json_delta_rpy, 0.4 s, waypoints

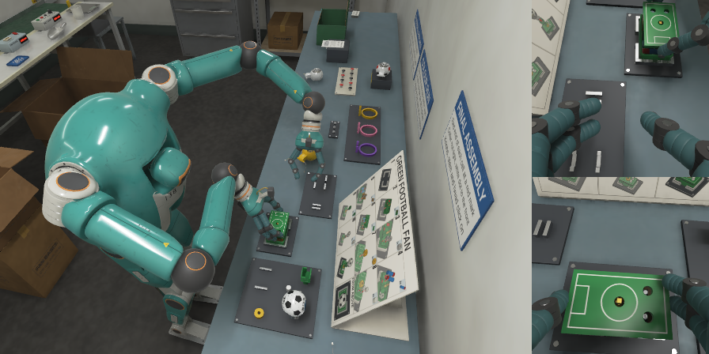R 457 -4 64, 61 1 -79, 11 -99 7, 89, tips 0 -56 145, 12 47 147, -12 53 146. L 517 168 107, 1 -58 -82, -100 -1 0, 37, tips 0 28 145, 12 -26 147, -12 -27 147. Base. Camera 618 -634 936, -20 67 -72, 97 23 -6

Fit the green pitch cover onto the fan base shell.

{"right": {"position": {"x": 0.1, "y": 0.1, "z": -9.1}, "grip": 0.58, "thumb": {"thumb_x": 0.0, "thumb_y": 7.5, "thumb_z": 0.9}, "index": {"index_x": 0.0, "index_y": -2.5, "index_z": 0.0}, "middle": {"middle_x": 0.0, "middle_y": -9.2, "middle_z": 0.7}}, "left": {"position": {"x": 0.0, "y": 0.0, "z": -0.1}, "thumb": {"thumb_x": 0.0, "thumb_y": 0.0, "thumb_z": 0.1}, "index": {"index_x": 0.0, "index_y": -0.1, "index_z": -0.1}, "middle": {"middle_x": 0.0, "middle_y": 0.3, "middle_z": 0.0}}, "base": {"forward": -0.1, "left": 0.0, "turn_left": 0.0}}
